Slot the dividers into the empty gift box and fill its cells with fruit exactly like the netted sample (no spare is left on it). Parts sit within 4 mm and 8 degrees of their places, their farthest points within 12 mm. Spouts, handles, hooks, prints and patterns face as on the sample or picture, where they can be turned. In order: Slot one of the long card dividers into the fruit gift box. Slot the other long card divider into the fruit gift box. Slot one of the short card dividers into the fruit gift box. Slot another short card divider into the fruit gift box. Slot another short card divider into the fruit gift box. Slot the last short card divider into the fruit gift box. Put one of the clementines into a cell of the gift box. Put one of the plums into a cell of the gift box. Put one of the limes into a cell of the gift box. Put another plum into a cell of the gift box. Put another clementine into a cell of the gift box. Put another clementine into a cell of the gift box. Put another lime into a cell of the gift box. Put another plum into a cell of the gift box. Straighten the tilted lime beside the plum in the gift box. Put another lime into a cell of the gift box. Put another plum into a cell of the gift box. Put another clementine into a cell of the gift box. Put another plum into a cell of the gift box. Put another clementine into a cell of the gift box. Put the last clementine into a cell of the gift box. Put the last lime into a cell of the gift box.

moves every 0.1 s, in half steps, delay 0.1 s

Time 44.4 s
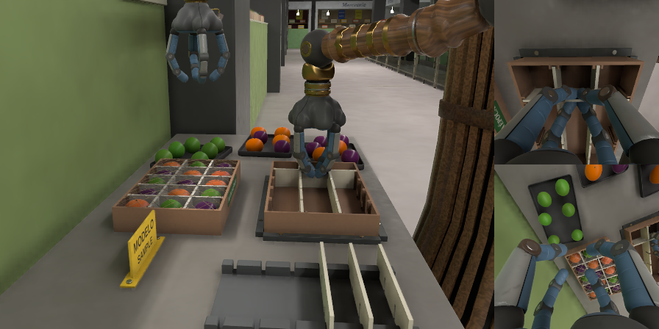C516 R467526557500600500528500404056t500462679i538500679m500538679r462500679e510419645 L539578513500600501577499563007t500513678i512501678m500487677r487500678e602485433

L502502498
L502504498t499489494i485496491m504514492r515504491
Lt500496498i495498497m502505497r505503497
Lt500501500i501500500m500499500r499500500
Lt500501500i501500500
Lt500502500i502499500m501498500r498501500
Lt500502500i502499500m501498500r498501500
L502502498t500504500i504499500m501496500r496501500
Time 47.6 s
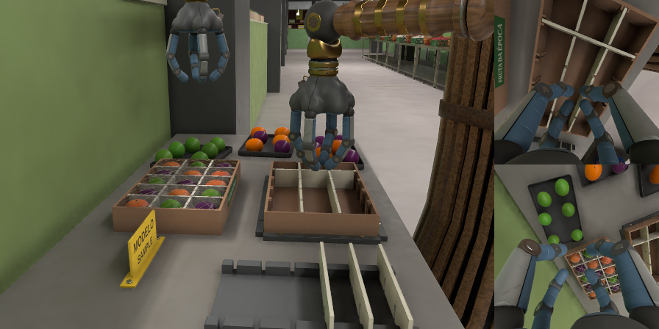C516 R467526557500600500528500404056t500462679i538500679m500538679r462500679e510419645 L537565484500600501548499588023t500521679i521500679m500479678r479500679e617481417

L496498399498462500500e540494482
L496498399498462500500i501500500e536496485
L496498399498464500500e531496486
L498498400498464500500t500501500i501500500m500499500r499500500e529496489
L495498401500462500500i501500500e526496493
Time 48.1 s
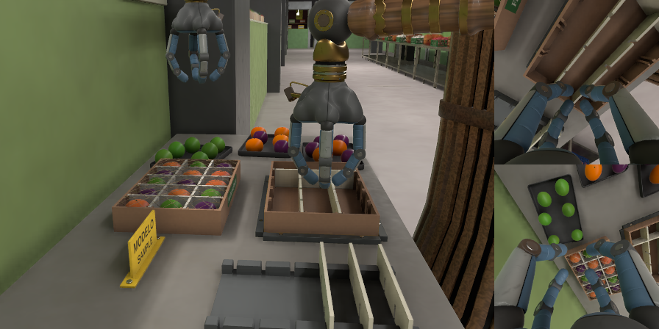C516 R467526557500600500528500404056t500462679i538500679m500538679r462500679e510419645 L536565456500600501515499599024t500522679i522500679m500478678r478500679e629479411

L495498401500462500500e520496494
L496498399498464500500e516496493
L496498399498464502500t500501500i501500500m500499500r499500500e511498494
L497498402498464502500e507496495
L497498402498464500500e499496496
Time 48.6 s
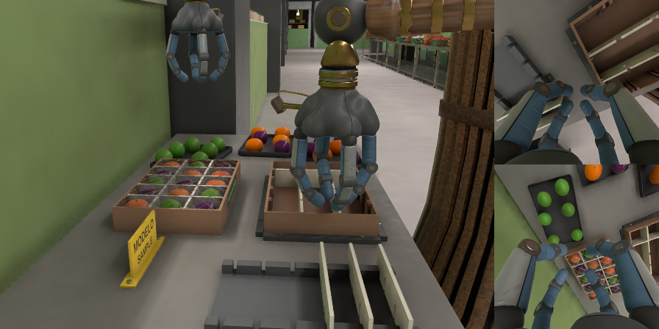C516 R467526557500600500528500404056t500462679i538500679m500538679r462500679e510419645 L534564428500600501480499598026t500523679i523500679m500477678r477500679e636478409

L495498401498462500500e493494495
L495498401498462500500t500501500i501500500m500498500r499500500e489492492
L497496404498464502500e488490489
L498496410498468502500e486490489
L497498432498476502500e483492493
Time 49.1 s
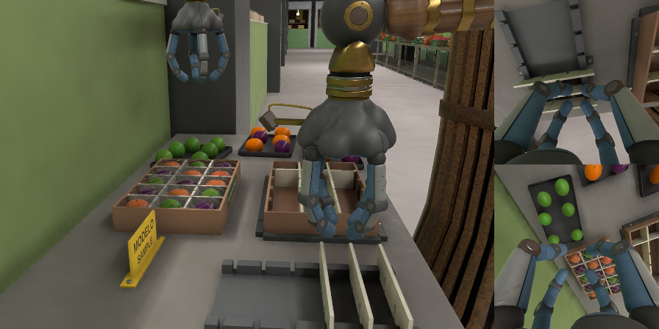C516 R467526557500600500528500404056t500462679i538500679m500538679r462500679e510419645 L533564401500600500447500585029t500524679i524500679m500476678r476500679e636476407

L498498457498484502500e485494495
L500496482498492502500
hold
L502498502500500500500
hold
